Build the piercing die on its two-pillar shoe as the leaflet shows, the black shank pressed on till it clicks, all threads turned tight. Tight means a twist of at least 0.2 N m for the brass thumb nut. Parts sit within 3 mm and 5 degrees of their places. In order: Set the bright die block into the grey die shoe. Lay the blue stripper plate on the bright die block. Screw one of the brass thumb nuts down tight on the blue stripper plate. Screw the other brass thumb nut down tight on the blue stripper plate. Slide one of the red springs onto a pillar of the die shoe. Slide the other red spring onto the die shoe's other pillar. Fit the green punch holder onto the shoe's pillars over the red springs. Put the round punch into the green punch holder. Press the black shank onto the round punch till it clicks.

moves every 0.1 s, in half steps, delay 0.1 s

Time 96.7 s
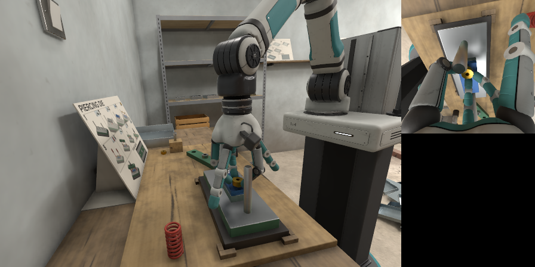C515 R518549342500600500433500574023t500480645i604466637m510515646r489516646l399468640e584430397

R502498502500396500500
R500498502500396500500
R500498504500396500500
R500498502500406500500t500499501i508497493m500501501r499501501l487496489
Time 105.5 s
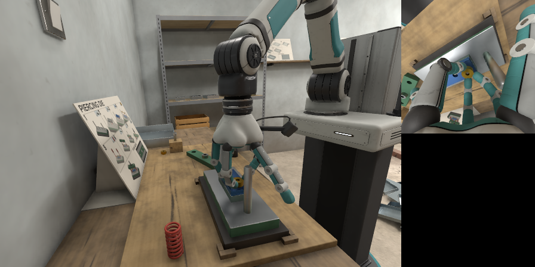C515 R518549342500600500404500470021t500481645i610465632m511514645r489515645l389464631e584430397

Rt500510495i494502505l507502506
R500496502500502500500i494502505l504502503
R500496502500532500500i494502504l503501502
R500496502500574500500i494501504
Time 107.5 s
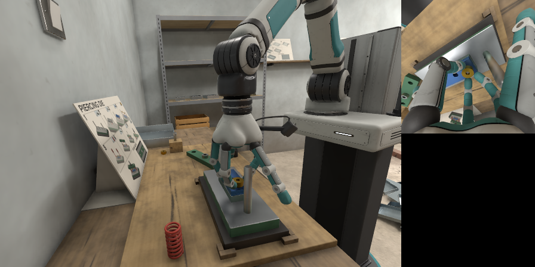C515 R518548342500600500404500471027t500478646i610465632m512517646r488517647l390464632e584430397

R502498502500510500500t500507498i499500500m498497498r503496498l501500500
R502498502500548500500t500512495i494502505m495493496r505493496l505501504
R500498502500586500500m495493496r505493496l506502505
R500498502500604500500t500510495i494502505r504492495l506502505
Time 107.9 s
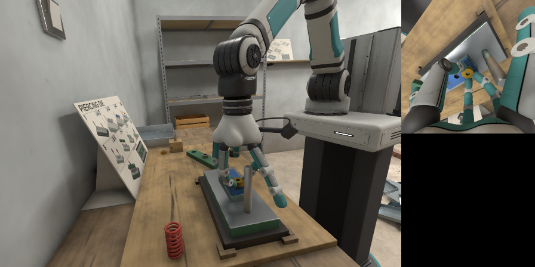C515 R518549342500600500400500494020t500481646i609465633m510514645r490516646l391464632e584431397

R500496502500606500500t500510494i494502505m496494496r505491494l506502505
R500496502500604502500i494502504r504491495l506502505
R500496502500602502500t500509495i495501503m496495497r504492496l505502503
R502496502498570500500t500504498i500500499m499498499r501497498l500500499
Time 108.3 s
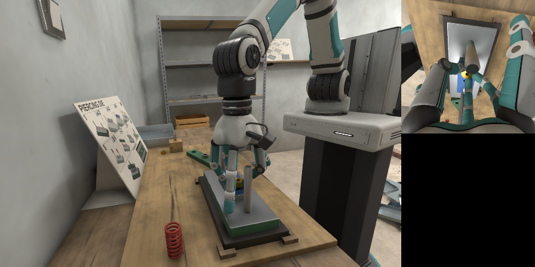C515 R518549342500600501426500567020t500482645i601467638m510514645r490516645l398466638e584431397

Rt500500501i504499497m501500500r500500499l496499497
R500496502500470500500t500499500m501500500r500500499
R500498502500422500500t500499500m500501500r499500500
R502498502500398500500t500499499m501501499
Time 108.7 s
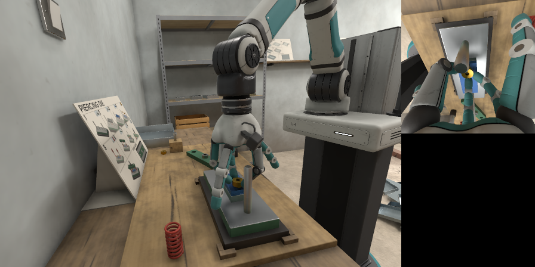C515 R518548342500600500428500569023t500480646i604467636m511515645r489517645l395466635e584431397

R502498504500394500500t500499499r499501500
R502498504500396500500t500499500m501501500r500501500
R500498502498396500500
R500498502498420500500t500501501i509497493m501501502r500498501l493498494
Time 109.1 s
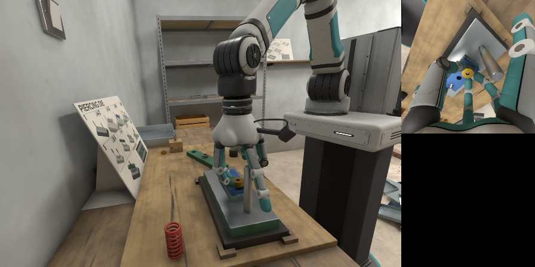C515 R518548342500600500400500498025t500479646i604467636m512516645r488517646l395466635e584431397

R500498502500462500500t500503501m499499502r501497501
R502498502500490500500l494498495
R502498502500498500500t500502498i501499499m500500499r501499499l498499498
R500498504500524500500t500506496i497501503m498497497r503496497l504501503
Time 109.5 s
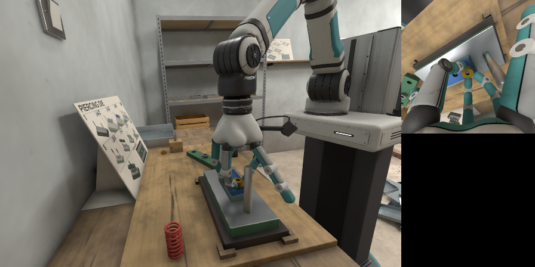C515 R518548342500600500404500470023t500480647i613464629m511516647r489516647l387464629e584430397

R500500502500566500500i494502505r502497497l506502505
R500498502500596500500t500504498i494502505m498498499l506502505
R500496502500604500500t500505497i494502505m498498498r501497498l506502505
R500496502500604500500t500507497i494502505m497496498r503495498l506502505
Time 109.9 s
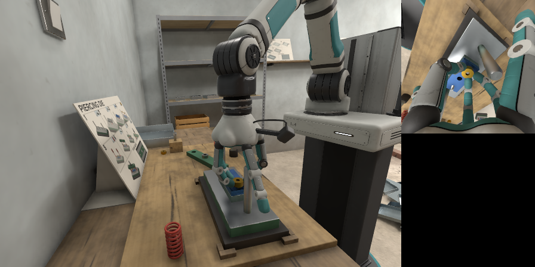C515 R518549342501600500402500522022t500481646i607466634m511515645r490515645l393465634e584431397

R500498502500604502500t500508496i494502505m496495497r503494497l506502504
R500496502500592502500t500505497i497501502m498497498r502496498l503501502
R502496502500554500500t500501500i502499498m500499500r501499500l498499498
R500496502500504500500t500499500i504499497m501501500r500501500l496499497
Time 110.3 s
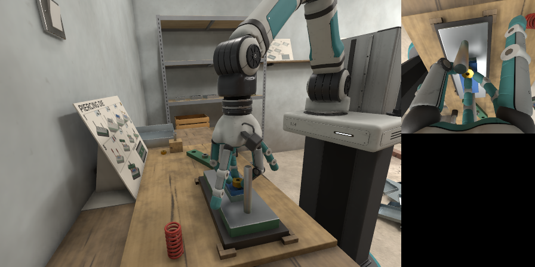C515 R518549342500600500440500580021t500481645i601468640m511515645r489515645l399467639e584430397

R500496502500450500500t500499500i508497494
R502498502498410500500t500499500i507498495m501501500
R502500502498396500500i503499497r500500499
R500498502500396500500i500500499
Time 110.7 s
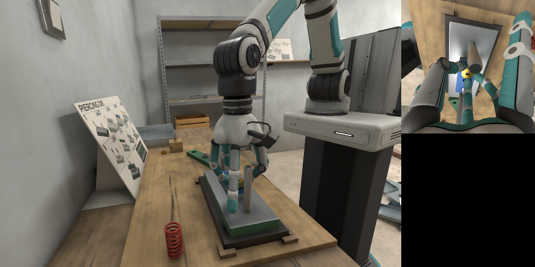C515 R518549342500600500412500547024t500480646i606466635m512516645r488516646l396467636e584430397

R500498502500396500500i499500500
R502498502500400500500t500499501i507497494m501502502r499501502l491497493
R502498504500434500500m499499502r501499502
Rm498498501
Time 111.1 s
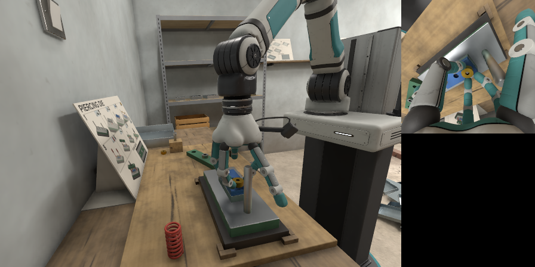C515 R518549342500600500403500475026t500478647i610464632m512517646r488517646l391465632e584430397

R500498502500496500500t500506498i500500499m498497498r502497498l500500499
Rt500512495i497501503m495493496r505493496l503501503
Rt500515493i494502505m494492495r507491494l506502505
Ri494502505l506502505
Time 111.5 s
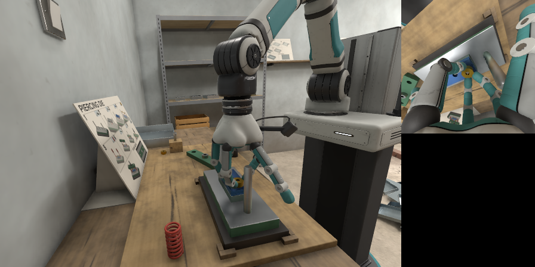C515 R518549342500600500405500470020t500481646i611464631m510514645r489515646l389464631e584431397

Ri494502505r506491494l506502505
Ri494502505l506502505
R500498502500506500500i494502504l506502504
R500498502500540500500i494502504l506502504
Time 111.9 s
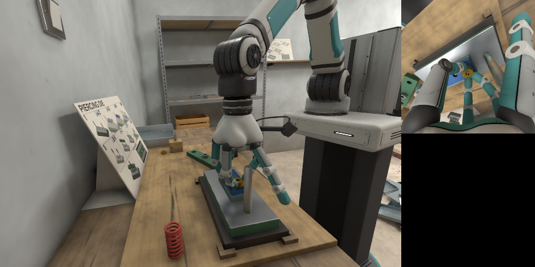C515 R518549342500600500404500471019t500481646i603466637m509514645r490515646l397467637e584431397

R500496502500580500500i494502504l506502504
R500496502500600500500i494502504r505491495l507502504
R500498502500604500500
R500498502500606502500
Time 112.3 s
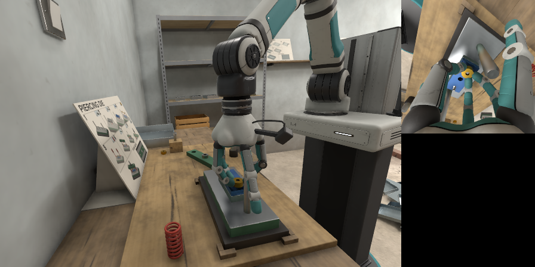C515 R518549342501600500404501530019t500482646i596469642m510514645r490515646l405469642e584431397

R502496502500604502500t500511494l503501502
R502496502500576500500t500506497m498497498r502496498l501500500
R500498502500536500500t500499500i501500499m500499500r500499500l499500499
R500498502498482500500m501500500r500500499
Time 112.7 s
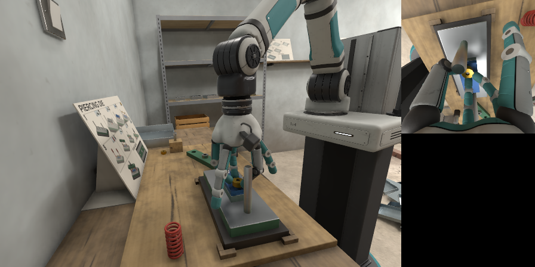C515 R518549342501600500441500581021t500482646i594469643m510514646r490516646l408470644e584431397

R502498502498430500500t500499500
R502498502500402500500t500499500m501501500r500501500
R502498502500394500500t500499500r499501500
R502498502500396500500t500498500m501502499r499502500
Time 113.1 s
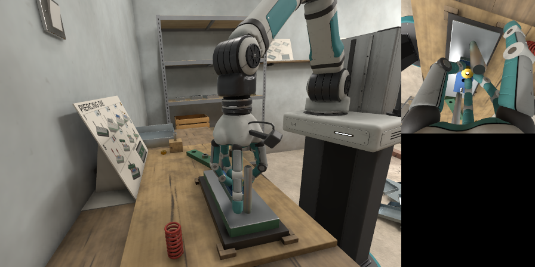C515 R518549342500600500408500540024t500479646i595469642m511516646r489517646l406470643e584431397

R500498504500396500500r499502500
R500498504500412500500t500503500i518494487m500499501r501498500l481493486
R500498502500452500500t500503499i517495487m500499501l482494487
R502498502t500501500i513496489m502501501r499500500l485495489
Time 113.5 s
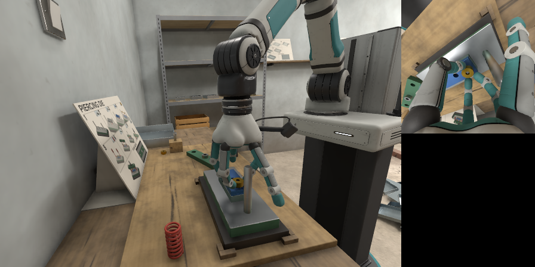C515 R518549342500600500404500473025t500479647i604466636m511517646r488517646l396466637e584431397

R502498502500498500500m500499500r501498500
R500498502500516500500t500503499i502499499m499498499r501498499l499499499
R500498502500558500500t500508496i499500501m495494497r504494497l504501503
R500498504500592500500t500513494i495501504m494491495r506491495l506502505
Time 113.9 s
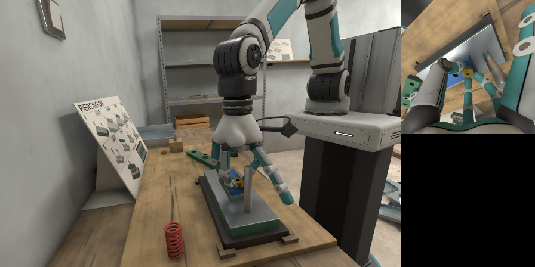C515 R518549342500600501402500481022t500480646i613463629m511515646r489515646l388463630e584431397

R500498502498604500500t500512493i494502505m494492495l506502505
R500496502498604500500t500512494i494502505l506502505
R500496502500604500500i494502505l506502505
R500496502500598502500t500508496i496501503m495494497r504494497l504501503
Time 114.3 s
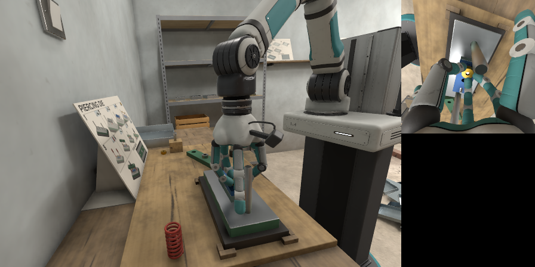C515 R518549342501600500416501555020t500482646i606465635m511514645r490514646l395466636e584431397

R500496502500562502500t500503499i501500499m499498499r502498499l499500499
R500496502500514500500t500499500i504499497m501500500r500500499l496499497
R500498502500460500500r499500500
R500498502500416500500t500499499m500501499r499500499
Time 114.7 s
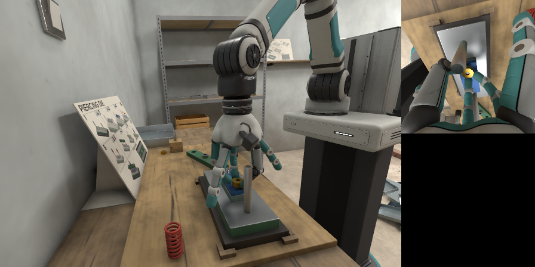C515 R518549342500600500437500578023t500480646i606466635m511515646r489516646l395466636e584430397

R502498502500398500500m501501500r500501500
R502498502500394500500t500499499m501502500r500502499
R502498502500396498500t500499500
R502498502500398498500t500498501i506498495m501502501r499501501l494498494
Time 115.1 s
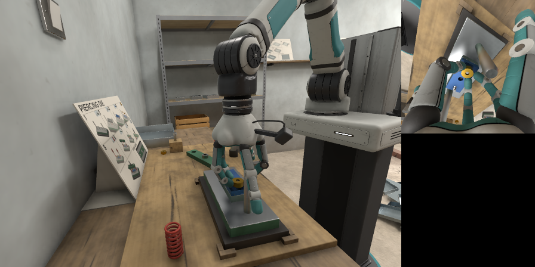C515 R518548342500600500401500513025t500479646i607465634m512516645r488517645l394466635e584430397

R500498504498428500500m498498501r501498501
R500498504498468500500m498498501
Rt500502500i501500499m499500500r500499500l498499498
Rt500507498i499500501m498497498r502497498l500500501
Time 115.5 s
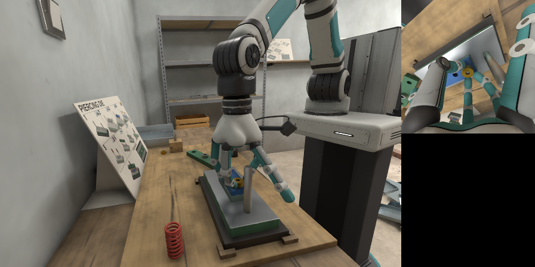C515 R518548342500600500405500470025t500477647i613463629m511515647r489516646l388464629e584430397

Rt500511495i495502504m496494496r505494496l502501502
R502498502t500513494i494502505m494491495r506491495l506502505
Ri494502505m495492495l506502505
Ri494502505l506502505
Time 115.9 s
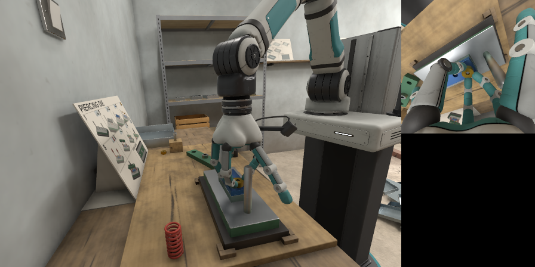C515 R518549342500600500404500471020t500481646i608465634m510514645r489515645l392465633e584431397

Ri494502505r506492495l506502505
Ri494502504l506502504
Ri494502504l506502504
Ri494502504l507502504
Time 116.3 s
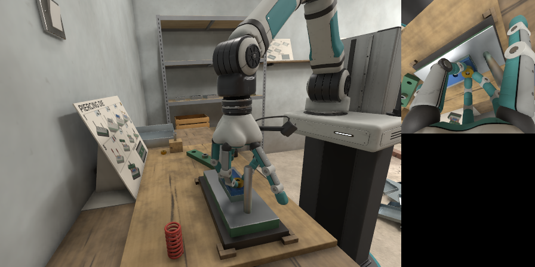C515 R518549342500600500404500471020t500481646i600467639m510514645r489515646l399467638e584430397

R502498502i493502504l507502504
Rm495493496l507502504
Rl506502503
Ri497501502l505502503
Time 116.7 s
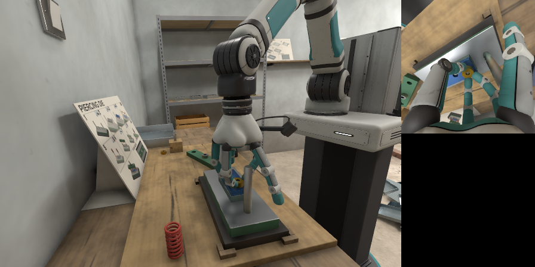C515 R518549342500600500404500471020t500482646i593470643m509514645r489515646l407470643e584430397

Rt500515491i498501501m493489493r508488492l502501501
Rt500524484m488483487r513481486
Rt500525483m487481486r514480485
Rt500525483i499500500
R502498504500510500500l501500501
R502498504500544500500i499500500r513479485
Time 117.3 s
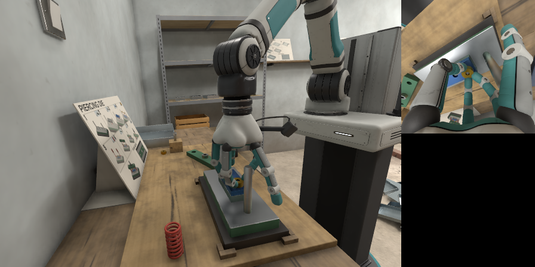C515 R518549342500600500404500471018t500482645i591471645m509513645r490515645l410471644e584430397

R502498504500574500500
R502498502500580500500
R502498502500574500500i499500500m485483485
R502498502500564500500
